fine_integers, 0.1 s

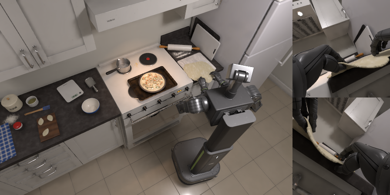R 558 -230 5, 80 29 -53, 52 13 85, 22, tips 13 21 104, 18 55 105, 4 57 105, -10 60 102, -23 60 92. L 521 -114 30, 84 -24 -48, -52 -13 -85, 0, tips 12 -32 105, 18 -42 105, 3 -43 106, -11 -38 103, -24 -40 92. Base. Camera -542 704 1465, 56 -14 -82, -24 -97 0
55770,-22998,513,14036,18997,10944,2220,1250,2094,10446,1751,5470,10543,383,5679,10530,-1030,5959,10235,-2305,5993,9182,52136,-11379,2993,-16504,16607,-12110,0,1188,-3225,10484,1827,-4188,10546,282,-4277,10582,-1072,-3781,10255,-2357,-4002,9164,0,0,0

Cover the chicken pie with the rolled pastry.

55572,-23061,868,14020,19005,10923,1438,1250,2492,10446,1751,4970,10543,383,5179,10530,-1030,5459,10235,-2306,5487,9183,52137,-11388,2996,-16507,16605,-12109,0,1386,-4635,9977,1705,-3490,10321,353,-3779,10318,-1062,-3844,10212,-2312,-4022,9161,17,13,1
